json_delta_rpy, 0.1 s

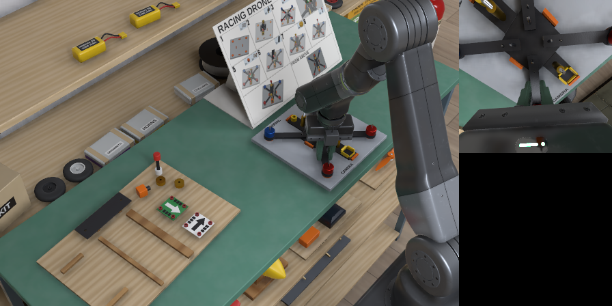R 476 -198 891, -1 0 -100, -69 -72 1, 17. Base. Camera -73 733 2004, 47 -50 -73, -72 -70 1

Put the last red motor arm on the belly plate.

{"arm": {"position": {"x": 0.5, "y": 0.5, "z": -1.3}, "grip": 0.00}}
